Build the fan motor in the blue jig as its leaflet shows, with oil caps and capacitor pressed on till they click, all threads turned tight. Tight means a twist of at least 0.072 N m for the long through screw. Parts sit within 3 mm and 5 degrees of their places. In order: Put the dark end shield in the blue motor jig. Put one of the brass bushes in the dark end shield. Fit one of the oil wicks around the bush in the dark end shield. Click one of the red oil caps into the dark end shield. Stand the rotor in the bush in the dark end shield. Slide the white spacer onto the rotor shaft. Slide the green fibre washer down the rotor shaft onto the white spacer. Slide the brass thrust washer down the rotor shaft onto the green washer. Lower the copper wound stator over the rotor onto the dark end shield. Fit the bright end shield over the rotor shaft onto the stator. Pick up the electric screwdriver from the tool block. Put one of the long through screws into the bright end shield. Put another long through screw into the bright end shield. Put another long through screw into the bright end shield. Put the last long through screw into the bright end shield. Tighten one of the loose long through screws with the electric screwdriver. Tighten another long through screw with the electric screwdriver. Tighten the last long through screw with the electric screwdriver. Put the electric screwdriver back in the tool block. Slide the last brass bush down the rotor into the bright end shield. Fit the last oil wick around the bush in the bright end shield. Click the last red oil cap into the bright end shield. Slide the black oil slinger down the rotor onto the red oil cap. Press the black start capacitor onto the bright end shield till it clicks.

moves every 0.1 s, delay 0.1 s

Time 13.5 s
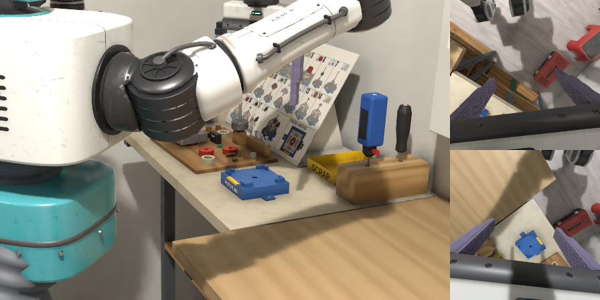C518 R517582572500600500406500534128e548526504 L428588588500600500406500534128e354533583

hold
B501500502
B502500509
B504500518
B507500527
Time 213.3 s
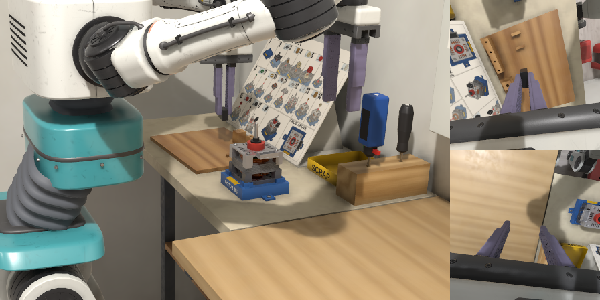C518 R553579557500600500458500591064e526527488 L502617677500600500403500475014e433546706

L511489469500518500500
L511489469500518500500
L511489469499518500500e521490489
L511489468499518500500
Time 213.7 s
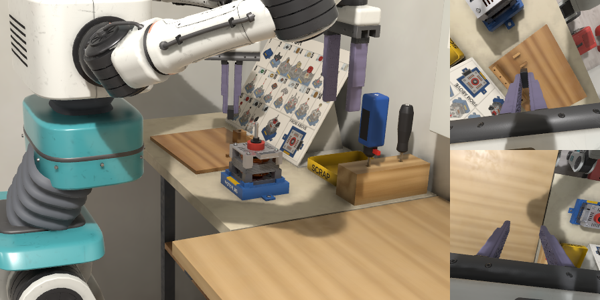C518 R553579557500600500458500591064e526527488 L506613665500600501400500499014e443543703

L510489468500518500500
L510489469500518499500
L511489469499518499500
L511489468499518500500
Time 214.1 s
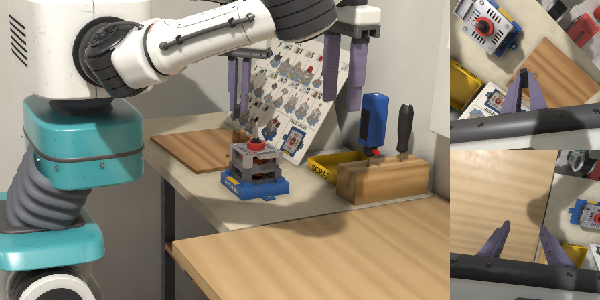C518 R553579557500600500458500591064e526527488 L511607649500600500405500530014e453540696

L511490468500518500500
L511489469500518500500
L510489469500518500500
L511489468500518499500
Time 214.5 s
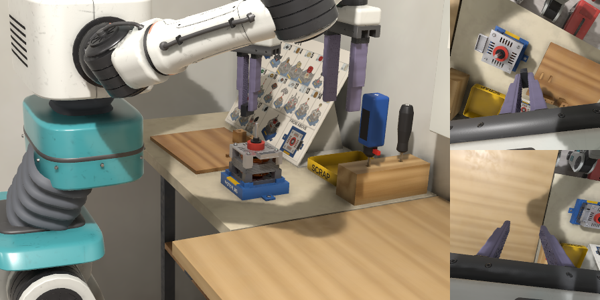C518 R553579557500600500458500591064e526527488 L516603635500600500417500556014e463538688

L511490470500517499500
L508492477500517500500
L505495485500518500500
L503497490499518500500
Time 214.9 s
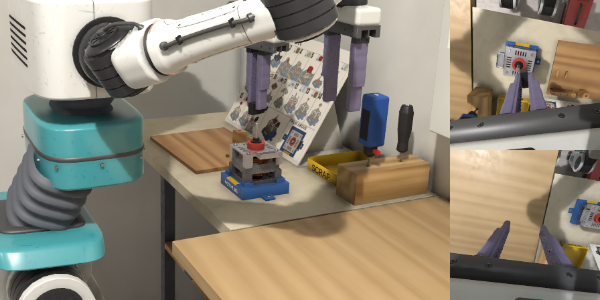C518 R553579556500600500458500591064e526527488 L520598623500600500435500576014e471536679

L504498490499517500500
L506499484500514500500e509497486
L507503477501510499500
L509517473
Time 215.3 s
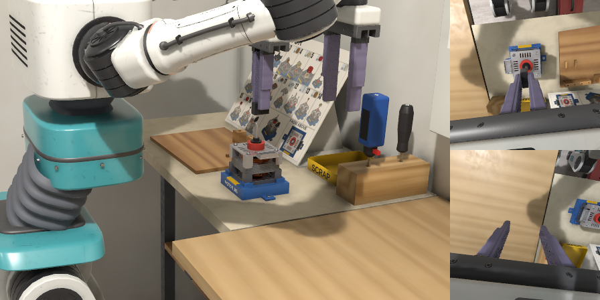C518 R553579557500600500458500591064e526527488 L522597617500600500456500590014e474536674

L509531473500501500500
L506532482
L503525493
L500514499
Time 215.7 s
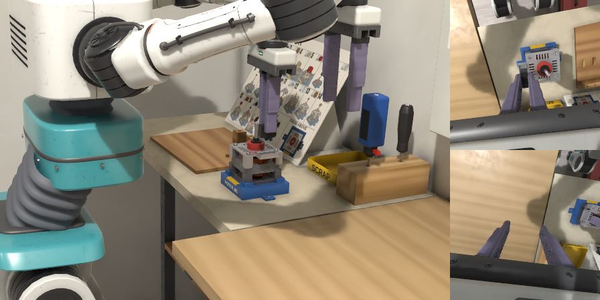C518 R554579556500600500458500591064e526527488 L525608606500600501460499592014e480540666

L500504500
hold
hold
L500505500
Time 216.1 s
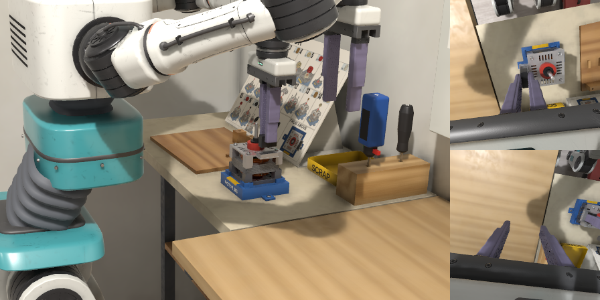C518 R553579557500600500458500591064e526527488 L525611606500600500460500592014e480542666

L500511499
L500512499
L501510500
L500509500
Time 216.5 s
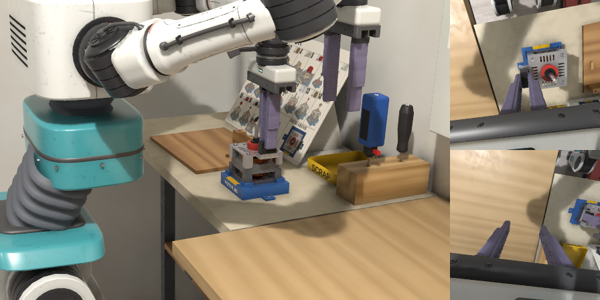C518 R553579557500600500458500591064e526527488 L525615606500600500460500592014e481544666

L500511500
L500510500
L500508500
hold
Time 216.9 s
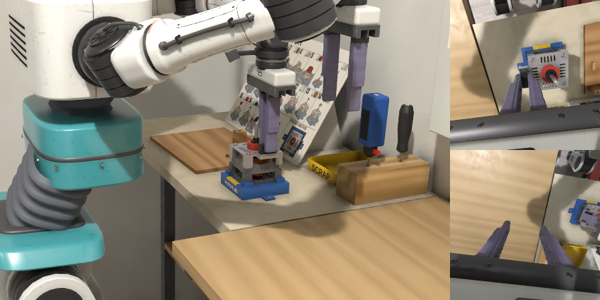C518 R553579556500600500458500591064e526527488 L525617606500600500460500592014e481545666

hold
L501502500
L500499500
L500498500
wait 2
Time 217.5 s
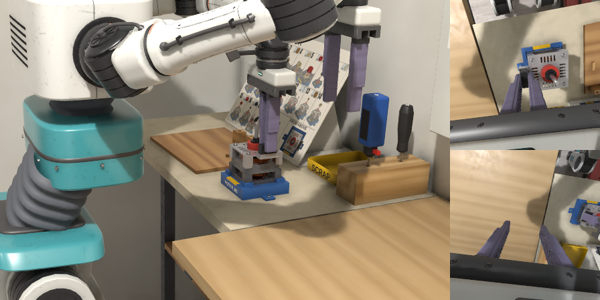C518 R553579557500600500458500591064e526527488 L525617606500600500460500592014e481545666

L501498500500500500510
L501498500500500500509
hold
hold
hold
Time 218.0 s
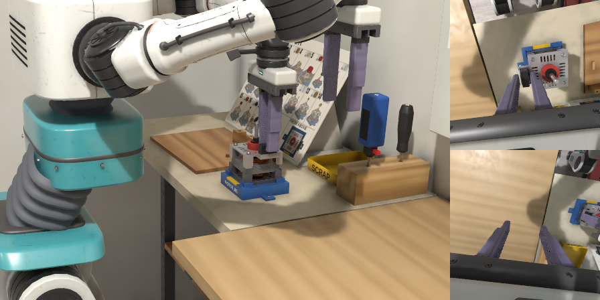C518 R553579557500600500458500591064e526527488 L526616606500600500460500592023e481545666

hold
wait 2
L499489500
L499477501
L497463504
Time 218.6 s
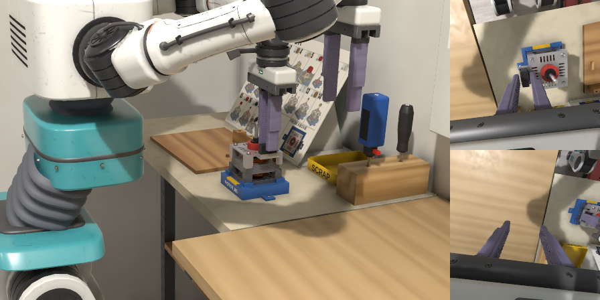C518 R553579557500600500458500591064e526527488 L525614606500600500460500592023e481544666

L493455510
L485460522
L477470533500500500537
L472476539e471488535
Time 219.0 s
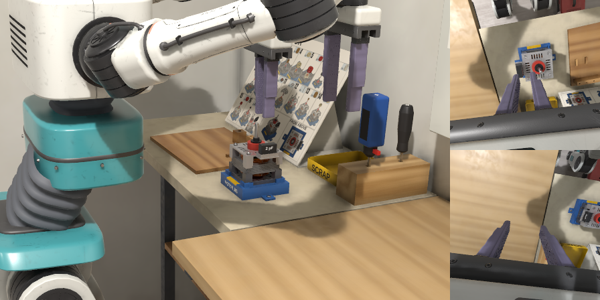C518 R553579556500600500458500591064e526527488 L522597611500600500460500592023e476536671

L472479539e470491533
L477484532e475494525
L484490522e482496516
L492495511
